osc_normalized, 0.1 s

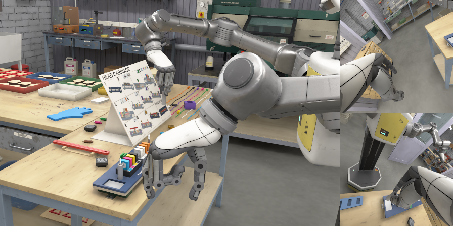R 589 -154 231, 0 0 -100, -70 72 0, 4, tips 16 35 134, 17 60 135, 7 49 68, -11 47 60. L 433 511 229, 0 0 -100, -97 -24 0, 37, tips 13 -14 134, 16 -88 136, 7 -47 80, -11 -43 71. Base. Camera 348 1042 551, 17 -93 -31, -98 -20 5

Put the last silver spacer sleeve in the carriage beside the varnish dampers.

[0.030, 0.138, -0.082, -0.005, 0.012, 0.101, 0.99, 0.000, 0.000, 0.000, 0.000, 0.000, 0.000, 0.000, 0.000, 0.000, 0.000, 0.000, 0.000, 0.000, 0.002, -0.001, 0.000, 0.000, 0.000, 0.28, 0.000, 0.000, 0.000, 0.000, 0.000, 0.000, 0.000, 0.000, 0.000, 0.000, 0.000, 0.000, 0.000, 0.000, 0.000]
